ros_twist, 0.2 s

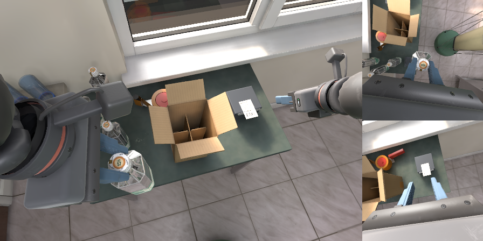R 695 -193 331, 50 0 -87, -1 -100 0, 44. L 590 242 498, -4 -32 -95, -99 13 0, 29. Base. Camera 506 178 805, 38 -13 -91, -27 -96 3

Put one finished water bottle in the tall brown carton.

right_twist: {linear: {x: -0.001, y: 0.002, z: 0.001}, angular: {x: 0.00, y: 0.00, z: 0.00}}
right_gripper: {position: 0.044}
left_twist: {linear: {x: 0.018, y: -0.158, z: 0.047}, angular: {x: 0.01, y: -0.02, z: -0.07}}
left_gripper: {position: 0.020}
cmd_vel: {linear: {x: 0.000, y: 0.000}, angular: {z: 0.00}}
